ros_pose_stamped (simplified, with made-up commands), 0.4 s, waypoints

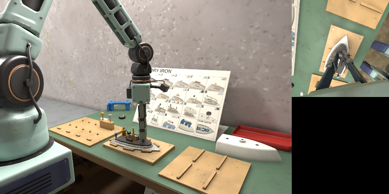R 421 -31 910, 0 0 -100, -81 -59 0, 19. Base. Camera -108 -480 1204, 75 62 -23, 63 -78 -2
pose: {position: {x: 0.4209, y: -0.0308, z: 0.9100}, orientation: {x: 0.892, y: -0.452, z: 0.002, w: 0.000}}
gripper: {position: 0.0186}
base: {forward: 0.0000, left: 0.0000, turn_left: 0.000}

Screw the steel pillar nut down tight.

pose: {position: {x: 0.4208, y: -0.0308, z: 0.9105}, orientation: {x: 1.000, y: -0.030, z: 0.002, w: 0.000}}
